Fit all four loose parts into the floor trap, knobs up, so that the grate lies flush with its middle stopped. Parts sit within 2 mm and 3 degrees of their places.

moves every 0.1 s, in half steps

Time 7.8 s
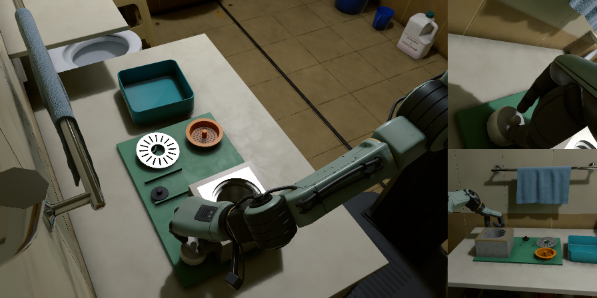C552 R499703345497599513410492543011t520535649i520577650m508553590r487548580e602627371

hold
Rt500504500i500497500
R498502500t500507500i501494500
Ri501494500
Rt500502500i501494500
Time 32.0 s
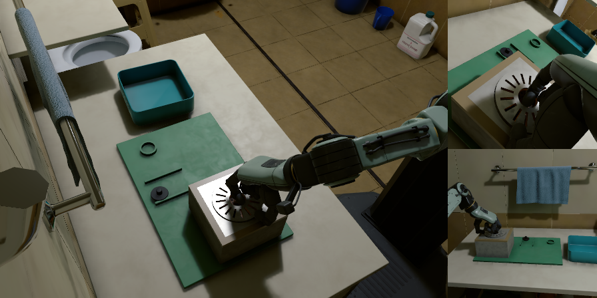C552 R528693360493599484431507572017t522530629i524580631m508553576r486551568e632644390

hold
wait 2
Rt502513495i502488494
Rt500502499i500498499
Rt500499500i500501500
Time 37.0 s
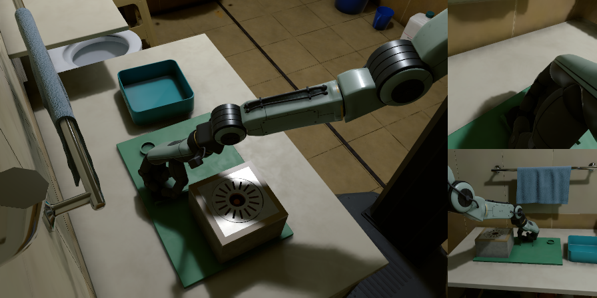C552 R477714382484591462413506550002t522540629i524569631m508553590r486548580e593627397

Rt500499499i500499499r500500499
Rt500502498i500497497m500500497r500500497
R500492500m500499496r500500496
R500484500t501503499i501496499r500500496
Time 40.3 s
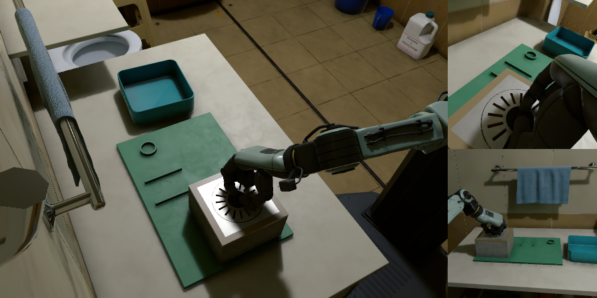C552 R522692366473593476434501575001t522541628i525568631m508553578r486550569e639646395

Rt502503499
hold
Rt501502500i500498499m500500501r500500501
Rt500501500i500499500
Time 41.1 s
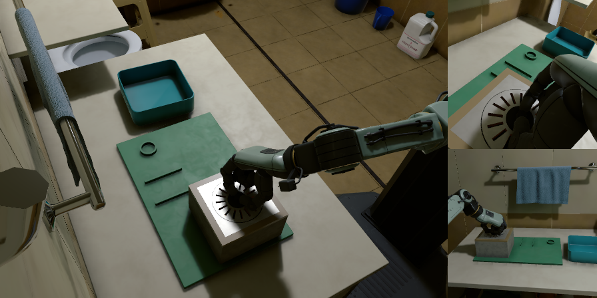C552 R522692366473593476434501575003t522539629i525570631m508553578r486550569e639646395

R500482500t500498500i500501500
R502466500t500494499i500505499m500500501r500500501
R504448501498500502500t500492501i499510499m500499506r500499505
R514434504495500505500t500490502i498512500m500500507r500498507
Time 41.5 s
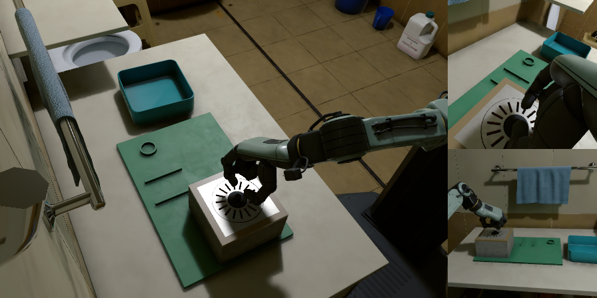C552 R522683366472593474434501575013t522533629i524577630m508552582r486550572e639646395

R529424512495500509500t500490502i498512500m500500507r500498508
R540426515493500509500t499489503i498511500m500500506r500499506
R546438516493500509500t498489508i498510506
R542454516495500507500t496489513i497510511
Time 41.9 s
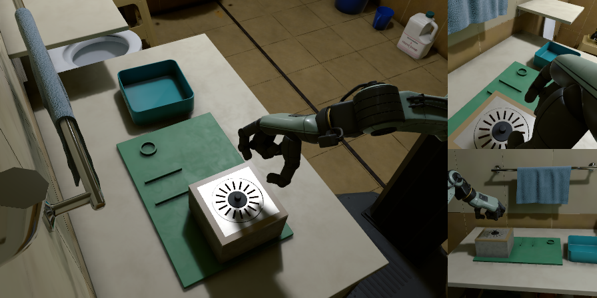C552 R531667369465589470434500575034t521519635i521592634m508552589r486548579e647647398

R531470510t498491514i498510516r500500501
R517486506t501494510i500504510m500500501
R506496503t501498505i500503506
R502500500t500499501
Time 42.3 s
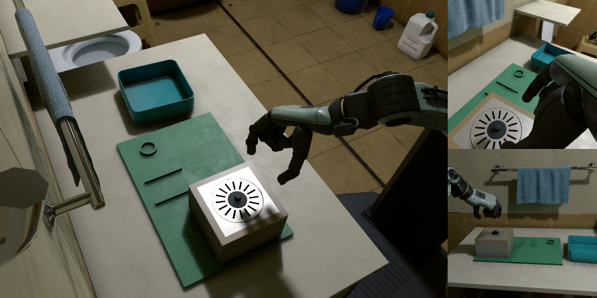C552 R534664371465588470434500575045t520511648i520600648m508552590r486548580e651647400

hold
Rt500500499
hold
hold
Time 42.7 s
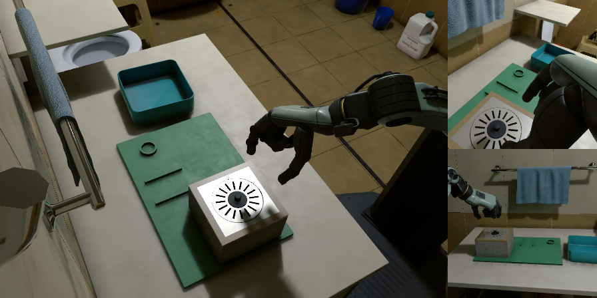C552 R535664371465588470434500575045t520512647i519600648m508552590r486548580e651647400

hold
hold
hold
hold
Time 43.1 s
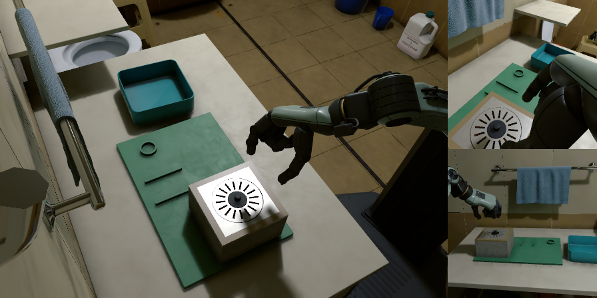C552 R535664371465588470434500575045t520512647i519600648m508552590r486548580e651647400

hold
hold
hold
hold
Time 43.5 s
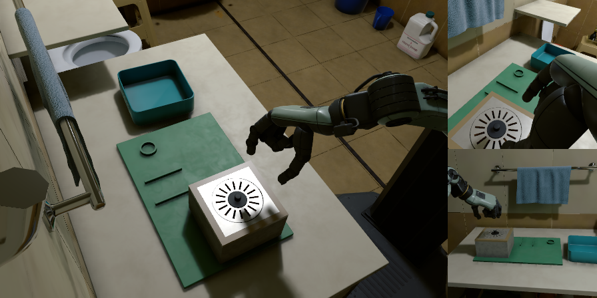C552 R535664371465588470434500575045t520512647i519600648m508552590r486548580e651647400

done
